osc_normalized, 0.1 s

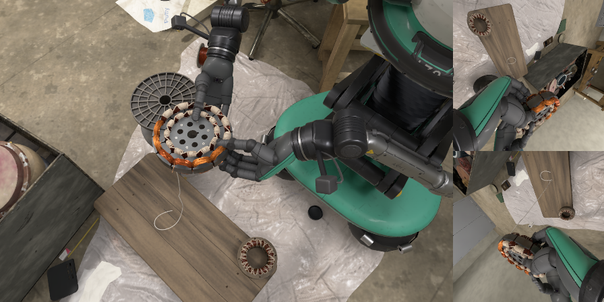R 434 -274 640, 83 50 23, 25 2 -97, 12, tips 15 38 122, 21 67 124, 5 64 124, -13 62 122, -27 67 109. L 452 -188 638, 45 -89 5, -30 -10 95, 19, tips 14 -25 124, 19 -66 125, 4 -52 124, -14 -62 120, -27 -56 109. Camera 630 -3 1181, -31 -30 -90, -67 74 -2

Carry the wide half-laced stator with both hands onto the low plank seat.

[0.000, 0.000, 0.000, 0.000, 0.000, 0.000, 1.00, 0.000, 0.000, 0.000, 0.000, 0.000, 0.000, 0.000, 0.000, 0.000, 0.000, 0.000, 0.000, 0.000, 0.000, 0.000, 0.000, 0.000, 0.000, 0.000, 0.000, 0.000, 0.91, 0.000, 0.000, 0.000, 0.000, 0.000, 0.000, 0.000, 0.000, 0.000, 0.000, 0.000, 0.000, 0.000, 0.000, 0.000]
